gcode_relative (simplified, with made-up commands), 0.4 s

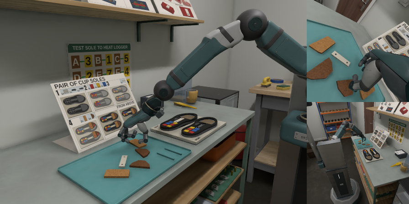R 451 -527 48, 0 1 -100, 57 -82 -1, 19, tips 17 23 107, 17 71 107, 6 43 74. Base. Camera 1006 53 422, -73 -64 -25, -66 75 0

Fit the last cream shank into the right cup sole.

G91 G1 X52.0 Y8.2 Z-11.7 A-0.3 B0.1 C3.7 S19.2
